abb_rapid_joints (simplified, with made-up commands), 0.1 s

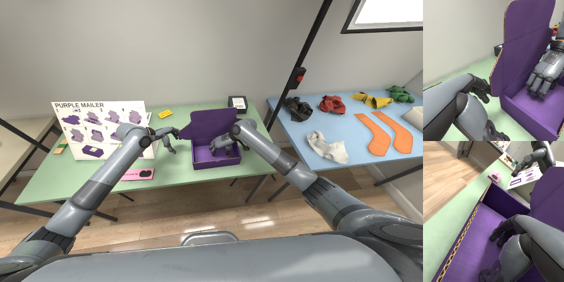R joints 26 31 -35 91 68 -69 -51, 537 -86 19, 1 0 -100, 10 99 0, 54, tips 17 12 123, 27 83 124, 6 83 124, -16 83 121. L joints 11 39 -23 112 54 -59 23, 542 129 116, -14 -44 -89, -94 33 -2, 73, tips 16 -3 123, 28 -94 125, 6 -90 125, -16 -90 121. Torso joints 654. Base. Head -4 52. Camera 122 -4 662, 62 -4 -79, -7 -100 0
T_ROB_R: MoveAbsJ [26.0,30.6,-35.1,90.5,67.5,-68.8,-50.8], v10, fine, tool0;
T_ROB_R: g_MoveTo 54.5;
T_ROB_R: Set_thumb [17.1,11.8,123.4];
T_ROB_R: Set_index [26.8,82.9,124.4];
T_ROB_R: Set_middle [5.6,82.6,124.3];
T_ROB_R: Set_ring [-15.8,82.9,120.9];
T_ROB_L: MoveAbsJ [11.1,39.3,-22.6,112.5,54.4,-58.8,22.8], v10, fine, tool0;
T_ROB_L: g_MoveTo 72.8;
T_ROB_L: Set_thumb [16.4,-2.9,123.4];
T_ROB_L: Set_index [27.9,-93.9,124.5];
T_ROB_L: Set_middle [5.6,-90.4,124.6];
T_ROB_L: Set_ring [-16.5,-90.5,121.1];
Set_torso [653.5];
Set_base [0.0,0.0,0.0];
Set_head [-4.1,52.0];

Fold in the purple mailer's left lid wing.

T_ROB_R: MoveAbsJ [26.0,30.2,-35.5,89.1,67.3,-68.3,-51.4], v60, fine, tool0;
T_ROB_R: g_MoveTo 62.0;
T_ROB_R: Set_thumb [16.1,6.8,123.4];
T_ROB_R: Set_index [26.8,85.4,124.7];
T_ROB_R: Set_middle [5.6,85.6,124.5];
T_ROB_R: Set_ring [-15.8,82.8,120.9];
T_ROB_L: MoveAbsJ [9.2,39.7,-23.8,115.4,55.0,-58.2,20.2], v200, fine, tool0;
T_ROB_L: g_MoveTo 76.4;
T_ROB_L: Set_thumb [16.3,-0.9,123.4];
T_ROB_L: Set_index [27.9,-92.9,124.5];
T_ROB_L: Set_middle [5.6,-91.4,124.6];
T_ROB_L: Set_ring [-16.5,-91.5,121.1];
